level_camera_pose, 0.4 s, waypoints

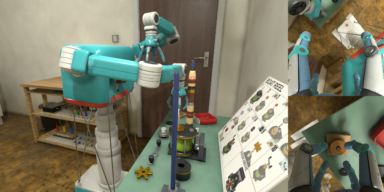R 184 323 891, 0 100 -1, -5 -1 -100, 52, tips 0 -33 123, 33 0 123, 0 32 123, -32 0 123. L 39 65 966, 0 100 0, -33 0 -94, 126, tips 0 73 123, 73 0 123, 0 -73 123, -73 0 123. Base. Camera 372, 0 27 96, 100 2 0
R546581473500600499495499400052t500500500i500500500m500500500r500500500 L510516492500600500467500406126t500500500i500500500m500500500r500500500 B500500500

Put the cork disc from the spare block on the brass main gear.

R548586473500600500495500400044t500505500i496500500m500496500r504500500 B501500500
